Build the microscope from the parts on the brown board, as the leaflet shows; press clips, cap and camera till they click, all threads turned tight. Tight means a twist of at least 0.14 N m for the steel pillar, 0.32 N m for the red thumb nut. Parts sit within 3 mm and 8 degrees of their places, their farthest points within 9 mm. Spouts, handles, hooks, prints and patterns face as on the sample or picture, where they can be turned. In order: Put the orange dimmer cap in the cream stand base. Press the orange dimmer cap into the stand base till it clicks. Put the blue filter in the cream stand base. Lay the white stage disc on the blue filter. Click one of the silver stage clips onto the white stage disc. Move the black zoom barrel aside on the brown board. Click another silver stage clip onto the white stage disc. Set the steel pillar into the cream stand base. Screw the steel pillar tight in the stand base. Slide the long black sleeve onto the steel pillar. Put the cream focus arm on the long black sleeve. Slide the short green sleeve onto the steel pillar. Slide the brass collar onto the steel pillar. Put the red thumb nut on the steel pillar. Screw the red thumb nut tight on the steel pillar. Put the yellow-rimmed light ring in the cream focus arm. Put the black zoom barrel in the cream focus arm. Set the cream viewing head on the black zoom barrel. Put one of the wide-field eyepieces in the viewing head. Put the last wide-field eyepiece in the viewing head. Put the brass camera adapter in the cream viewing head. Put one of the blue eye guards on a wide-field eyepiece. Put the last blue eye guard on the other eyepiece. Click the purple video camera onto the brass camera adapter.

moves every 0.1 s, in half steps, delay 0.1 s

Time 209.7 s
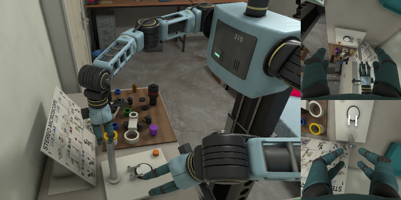C536 R462636384499600500540501408035t518475631i519526631m481525631r481476631e498572452 L516618335475584549411500454112t519566631i519434631m481434631r481566631e606563309

R503498503
hold
R502494505t500494500i500506500m500507500r500493500
R503476510499502502500t500493500i500507500m500508500r500492500
R501454520499502504500
R496440550497504507500
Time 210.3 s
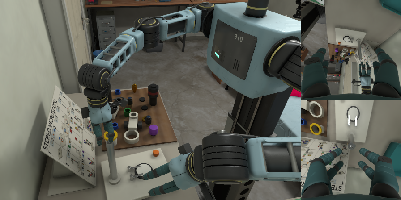C536 R462634385499600500540501408045t518469631i519530631m481530631r481470631e497571454 L516618335475584549411500454112t519566631i519434631m481434631r481566631e606563309

R492442585498506510500
R489460615498506512500
R486486634498506512500
R486510640498508512500
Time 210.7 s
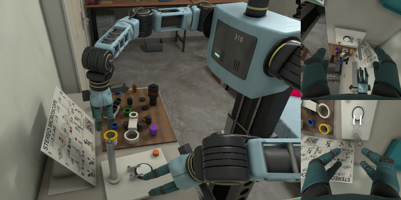C536 R460625398492600499537502407049t518468631i519532631m481532631r481468631e490565475 L516618335475584549411500454112t519566631i519434631m481434631r481566631e606563309

R486524640498508512500
R488532636498508512500
R488538636498506512500
R486540636498506512500
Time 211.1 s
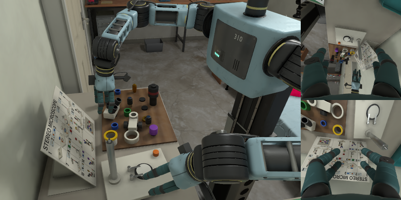C536 R457629421484599497533502405049t518468631i519532631m481532631r481468631e489566498 L516618335475584549411500454112t519566631i519434631m481434631r481566631e606563309

R486540636498508512500
R486540636498508512500
R486540636497508514500e547510607
R486540634497506514500e556508602
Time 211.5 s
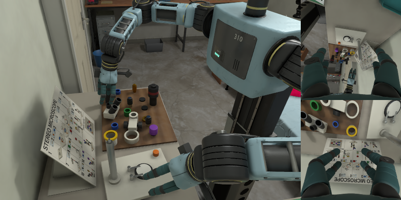C536 R454636443477597496528503404049t518468631i519532631m481532631r481468631e496569518 L516618335475584549411500454112t519566631i519434631m481434631r481566631e606563309

R486540634497506514500
R489540633498506512500
R489540633497508514500
R487540632497508514500
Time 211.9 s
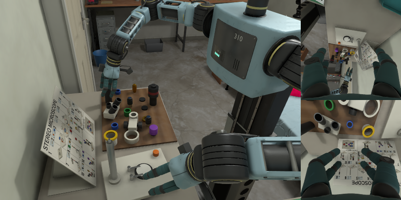C536 R452643465469595495525503403049t518468631i519532631m481532631r481468631e507571534 L516618335475584549411500454112t519566631i519434631m481434631r481566631e606563309

R486540634497508514500
R486540634495506513500
R487540632495506513500
R485542631495506513500
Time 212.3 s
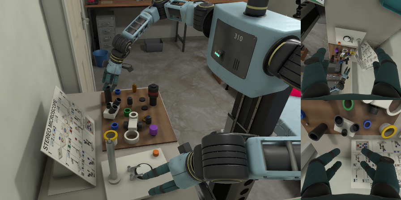C536 R449650488462592493521502402049t518468631i519532631m481532631r481468631e520572545 L516618335475584549411500454112t519566631i519434631m481434631r481566631e606563309

R486546629497506514500
R489550622497506514500
R489552609497506514500
R494548585497506509500
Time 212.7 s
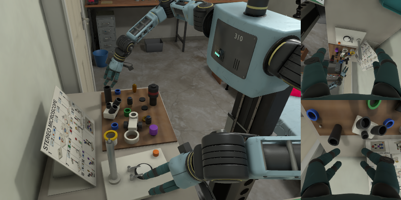C536 R446658509455589492517500402049t518468631i519532631m481532631r481468631e528572549 L516618335475584548411500454112t519566631i519434631m481434631r481566631e606563309

R496542563497504507500
R499534538
R500528522
R501518509
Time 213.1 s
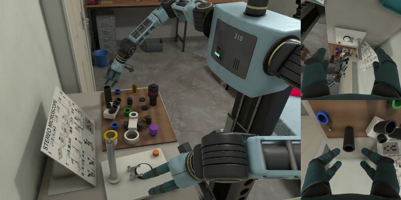C536 R445665519451587492515499401049t518468631i519532631m481532631r481468631e528572549 L516618335475584548411500454112t519566631i519434631m481434631r481566631e606563309

R501508503
hold
hold
hold
hold
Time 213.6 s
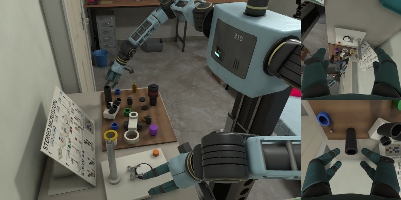C536 R445667520451587492515500401049t518468631i519532631m481532631r481468631e527573549 L516618335475584548411500454112t519566631i519434631m481434631r481566631e606563309

hold
R501500496
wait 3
R503516499
R503534499
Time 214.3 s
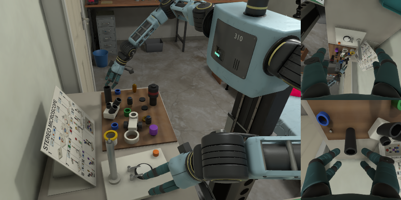C536 R444667519451587492515500401049t518468631i519532631m481532631r481468631e527573549 L516618335475584548411500454112t519566631i519434631m481434631r481566631e606563309

R503550499
R503554499
R503548499
R503536499
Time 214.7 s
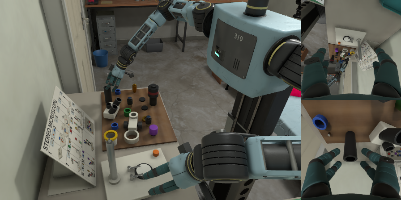C536 R444675519451587492515499401049t518468631i519532631m481532631r481468631e522576546 L516618335475584548411500454112t519566631i519434631m481434631r481566631e606563309

R503522499
hold
hold
R502498501
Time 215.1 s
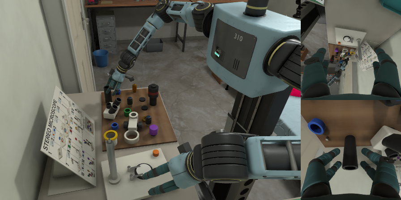C536 R445679519451587492515499401049t518468631i519532631m481532631r481468631e521577545 L516618335475584548411500454112t519566631i519434631m481434631r481566631e606563309

R502498501
hold
Rm500488501r500512501
Rm500482497r500518497
Rm500481496r500519496
Rm500481495r500519495
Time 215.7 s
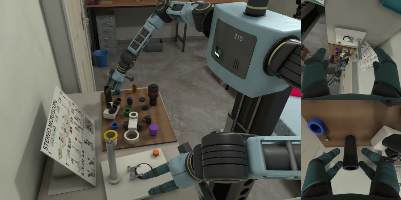C536 R445679519451587492515499401049t518468631i519532631m481526631r481474631e521577545 L516618335475584548411500454112t519566631i519434631m481434631r481566631e606563309

Rm500481494r500519494
hold
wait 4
R503486499
R503470499
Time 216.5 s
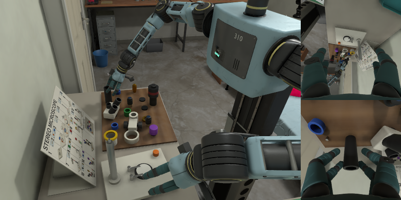C536 R445679519451587492515499401049t518468631i519532631m481525631r481475631e521577545 L516618335475584548411500454112t519566631i519434631m481434631r481566631e606563309

R503440493502498501500
R504416484502494501500
R508396467501486498500
R513386449501480496500
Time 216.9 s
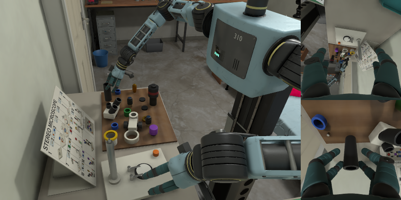C536 R445669518451587492517501401049t518468631i519532631m481525631r481475631e527573549 L515618335475584548411500454112t519566631i519434631m481434631r481566631e606563309

R516388429501476496500
R518396413501476496500
R520410396501476496500
R521422386501474498500
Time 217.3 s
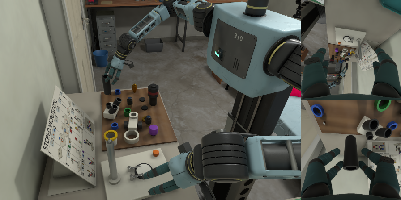C536 R447651506454588487530501404049t518468631i519532631m481525631r481475631e530570551 L516618335475584548411500454112t519566631i519434631m481434631r481566631e606563309

R523436376499474497500
R524446372499474497500
R527452371499474497500
R527456371500474500500
